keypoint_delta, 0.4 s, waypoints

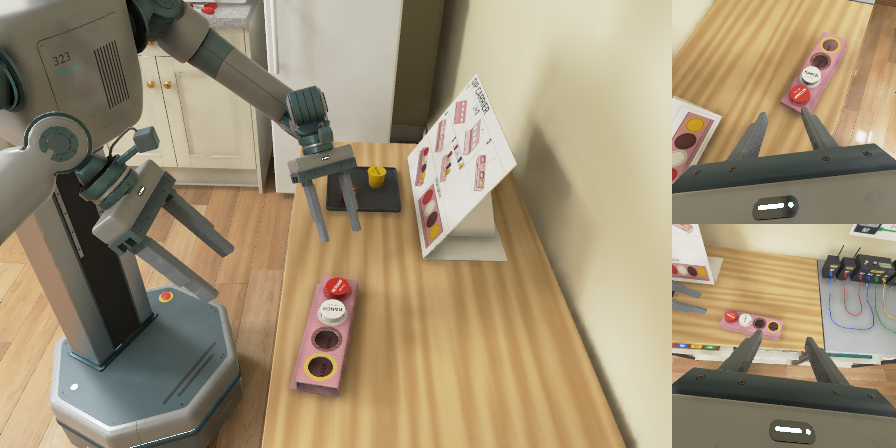R -162 540 543, 64 77 -6, -9 0 -100, 80. L 22 713 835, 27 83 -49, -88 0 -48, 63. Base. Camera 834, 1 64 77, 100 -2 0

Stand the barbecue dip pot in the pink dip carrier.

R500500501501500499501500499 L516500663498501500498501500 B500500500
